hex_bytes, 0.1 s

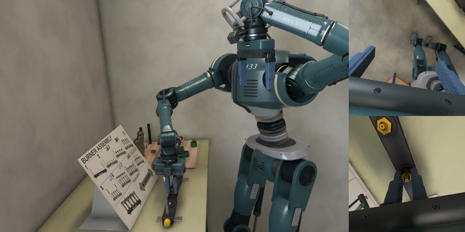R -55 569 1122, 0 100 0, 97 0 -25, 16. L 221 140 894, 0 100 -1, -39 0 92, 110. Base. Camera 615, -2 24 97, 100 8 0

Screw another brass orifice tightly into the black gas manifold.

8008008007FE802A6FFFD800800800800800800000800800800
